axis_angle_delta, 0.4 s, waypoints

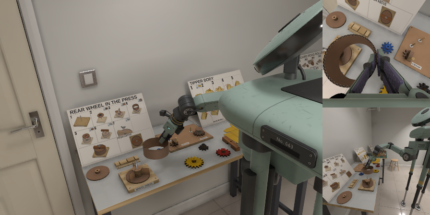R 712 145 130, 49 30 -82, 54 -84 1, 4. Base. Camera -300 536 743, 86 -34 -38, -40 -91 -8

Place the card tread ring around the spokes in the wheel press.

position: -2.2 8.8 1.3; rotation: 0.30 0.75 0.59 1.0; gripper: 0.0
base: 0.0 0.0 0.0
